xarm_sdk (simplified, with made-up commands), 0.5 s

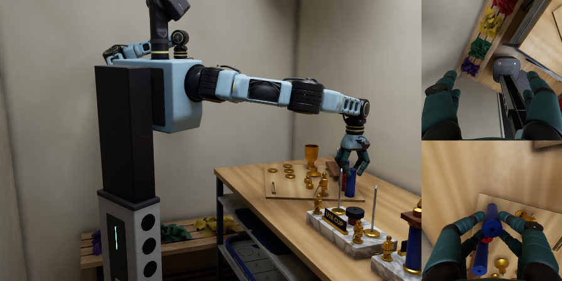R 469 -517 103, 0 0 -100, -78 62 0, 21, tips 19 -19 131, 19 19 131, -19 19 131, -19 -19 131. L 368 241 343, 0 0 -100, 0 -100 0, 112, tips 19 66 131, 19 -66 131, -19 -66 131, -19 66 131. Base. Camera -836 -1069 534, 71 67 -23, 68 -73 -1
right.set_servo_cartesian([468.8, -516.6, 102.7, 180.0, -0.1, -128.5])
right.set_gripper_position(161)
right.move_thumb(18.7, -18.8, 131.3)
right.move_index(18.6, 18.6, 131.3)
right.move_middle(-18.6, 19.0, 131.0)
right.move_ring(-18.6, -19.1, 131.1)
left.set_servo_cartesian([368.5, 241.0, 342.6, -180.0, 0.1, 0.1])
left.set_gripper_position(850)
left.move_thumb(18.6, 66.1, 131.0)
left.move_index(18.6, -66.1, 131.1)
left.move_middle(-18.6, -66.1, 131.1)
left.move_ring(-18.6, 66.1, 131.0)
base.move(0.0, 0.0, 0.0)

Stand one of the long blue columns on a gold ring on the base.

right.set_servo_cartesian([469.0, -516.7, 102.8, 180.0, -0.1, -128.5])
right.set_gripper_position(0)
right.move_thumb(18.7, -11.2, 129.4)
right.move_index(18.6, 8.3, 129.4)
right.move_middle(-18.6, 10.4, 129.1)
right.move_ring(-18.6, -10.2, 129.1)
left.set_servo_cartesian([368.7, 240.9, 342.6, -180.0, 0.1, 0.1])
base.move(0.0, -0.1, 0.0)
